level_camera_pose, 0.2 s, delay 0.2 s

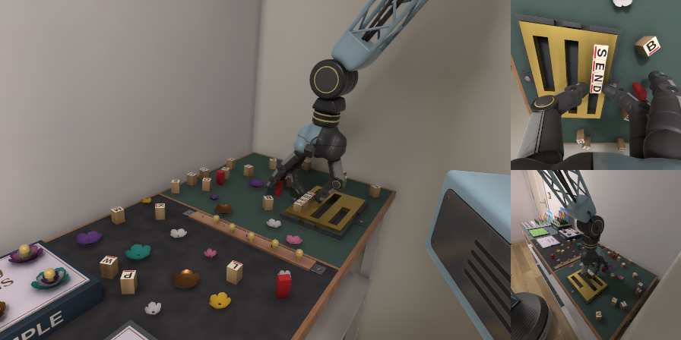R 162 352 753, -4 100 5, -87 -6 49, 21, tips 0 -24 175, 30 98 175, 0 21 177, -30 98 175. Base. Camera 394, 2 37 93, 100 -6 0
R540588438496600505413494549021t500500500i500500500m500500500r500500500 B500500500

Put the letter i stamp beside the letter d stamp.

R541584438496600505413494549023t500499501i500520487m500501501r500515491
